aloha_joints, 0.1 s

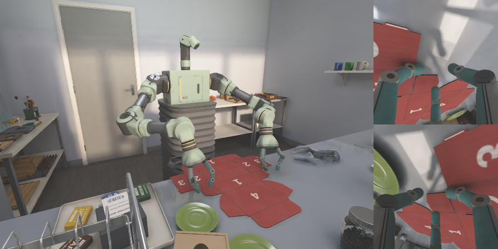R joints 59 37 -65 90 79 -86 -56, 615 -195 807, 38 14 -91, -61 78 -14, 47, tips 0 -33 146, 26 13 146, -29 16 147. L joints 60 33 -68 89 78 -87 -54, 618 158 805, 38 -14 -91, 63 77 14, 48, tips 0 33 147, 26 -16 146, -28 -16 147. Torso joints 344. Base. Camera 1175 -491 1238, -88 38 -27, 40 92 -2
[1.048, 0.568, -1.185, 1.550, 1.358, -1.512, -0.936, 0.34, 0.000, 0.033, 0.147, 0.026, -0.016, 0.146, -0.028, -0.016, 0.147, 1.024, 0.639, -1.142, 1.570, 1.379, -1.507, -0.982, 0.33, 0.000, -0.033, 0.146, 0.026, 0.013, 0.146, -0.029, 0.016, 0.147, 0.344, 0.000, 0.000, 0.000]

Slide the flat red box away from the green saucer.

[1.044, 0.567, -1.186, 1.549, 1.356, -1.509, -0.937, 0.40, 0.000, 0.033, 0.147, 0.037, -0.022, 0.149, -0.028, -0.017, 0.147, 1.045, 0.650, -1.142, 1.589, 1.406, -1.532, -0.962, 0.40, 0.000, -0.034, 0.146, 0.038, 0.021, 0.148, -0.029, 0.016, 0.147, 0.344, 0.000, 0.000, 0.000]
